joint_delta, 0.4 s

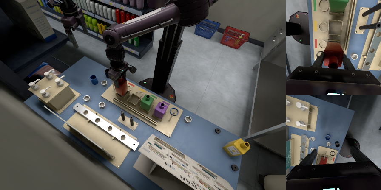R joints 129 54 -137 107 -70 17 -154, 465 -311 300, 0 0 -100, -93 -36 0, 110. L joints 89 -6 -119 66 -62 10 76, 490 -56 132, 0 0 -100, 100 0 0, 56. Torso joints 892. Base. Camera 825 272 719, -48 -25 -84, -53 85 4

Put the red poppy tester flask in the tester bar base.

L471491484471518492482490 B500500500
